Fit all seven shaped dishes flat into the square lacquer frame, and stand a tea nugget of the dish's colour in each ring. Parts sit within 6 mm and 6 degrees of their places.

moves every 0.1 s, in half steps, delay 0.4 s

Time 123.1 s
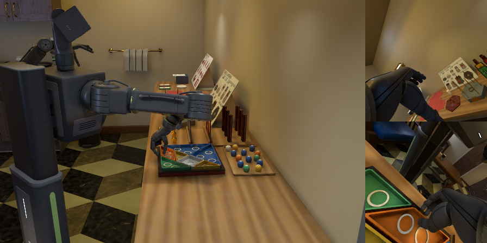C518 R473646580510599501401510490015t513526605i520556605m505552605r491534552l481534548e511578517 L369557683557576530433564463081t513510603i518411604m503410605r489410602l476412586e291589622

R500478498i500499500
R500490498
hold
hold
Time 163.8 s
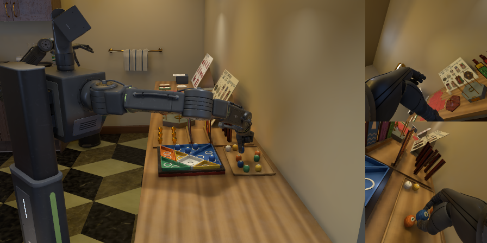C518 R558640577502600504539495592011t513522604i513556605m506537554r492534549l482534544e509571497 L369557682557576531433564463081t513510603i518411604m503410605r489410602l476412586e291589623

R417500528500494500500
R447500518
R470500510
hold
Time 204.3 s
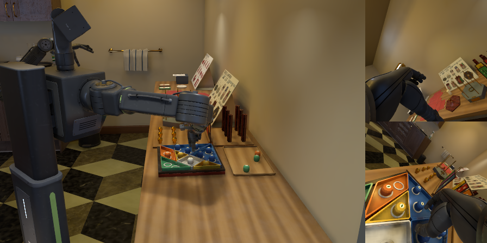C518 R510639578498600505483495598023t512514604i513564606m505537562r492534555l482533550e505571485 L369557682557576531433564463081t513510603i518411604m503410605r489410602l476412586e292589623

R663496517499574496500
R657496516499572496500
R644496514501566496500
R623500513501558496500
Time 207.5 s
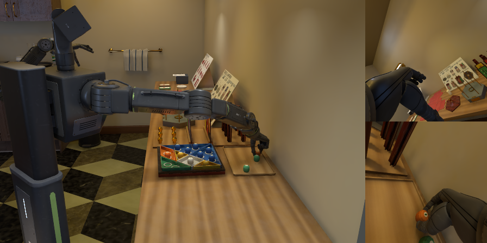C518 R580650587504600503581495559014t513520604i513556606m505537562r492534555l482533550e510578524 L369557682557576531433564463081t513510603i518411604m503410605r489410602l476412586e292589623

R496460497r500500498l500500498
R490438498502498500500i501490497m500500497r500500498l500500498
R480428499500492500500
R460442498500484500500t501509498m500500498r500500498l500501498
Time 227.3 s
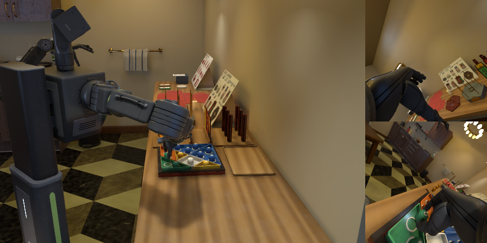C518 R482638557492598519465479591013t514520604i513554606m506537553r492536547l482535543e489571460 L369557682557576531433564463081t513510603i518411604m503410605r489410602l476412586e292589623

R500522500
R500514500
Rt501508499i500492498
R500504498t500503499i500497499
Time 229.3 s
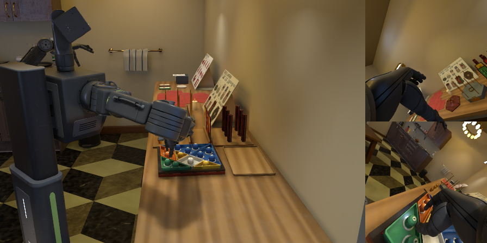C518 R484633555493598520467479592020t513516604i513562605m505536561r492533554l482533547e487571459 L369557682557576530433564463081t513510603i518411604m503410605r489410602l476412586e292590623

R616498380514540502500l500500501
R618500379514542500500l500500501
R618502379514542500500
R618502379512542498500
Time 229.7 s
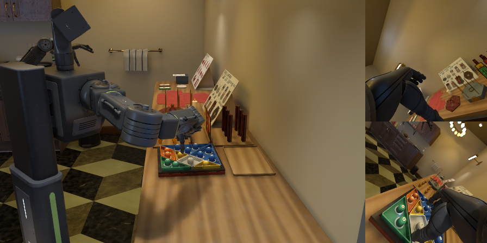C518 R497623542495596526482474595046t513499604i513580605m506536562r492533555l482533548e472571448 L369557682557576531433564463081t513510603i518411604m503410605r489410602l476412586e292589623

R613502382512542498500
R599502398510536498500l501500501
R582502416509530497500
R560500438505522497500
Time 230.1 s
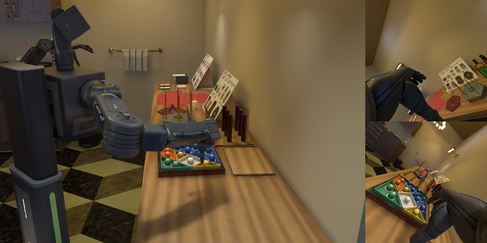C518 R518623523501594535505465594049t513497604i513582605m506536563r492533555l482533549e461575443 L369557682557576531433564463081t513510603i518411604m503410605r489410602l476412586e292589623

R541500456503516496500
R524500473502510498500
R513502484
R505500493500504500500
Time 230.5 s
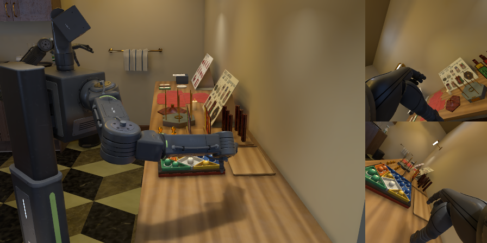C518 R534623506509591540523459588049t513497604i513582605m506536563r492533555l482533550e459580443 L369557682557576531433564464081t513510603i518411604m503410605r489410602l476412586e292589623

R502500498
hold
hold
hold
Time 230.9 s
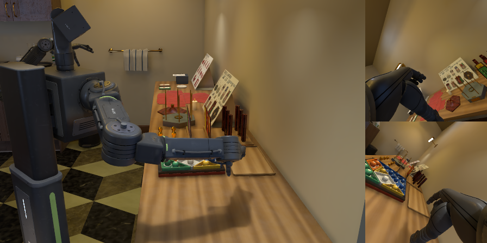C518 R538623502512591541528458586049t513497604i513582605m506536563r492533555l483533550e460581443 L369557682557576531433564464081t513510603i518411604m503410605r489410602l476412586e292589623

hold
hold
R500500500
hold
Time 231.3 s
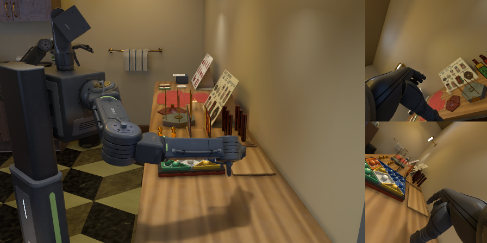C518 R539623502513591540528458586049t513497604i513582605m506536563r492533555l483533550e460581443 L369557682557576531433564463081t513510603i518411604m503410605r489410602l476412586e292589623

hold
hold
hold
hold
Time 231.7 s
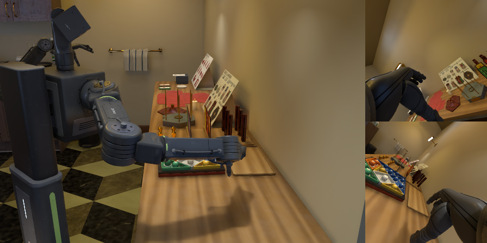C518 R539623502513591540528458586049t513497604i513582605m506536563r492533555l483533550e460581443 L369557682557576531433564463081t513510603i518411604m503410605r489410602l476412586e292589623

done
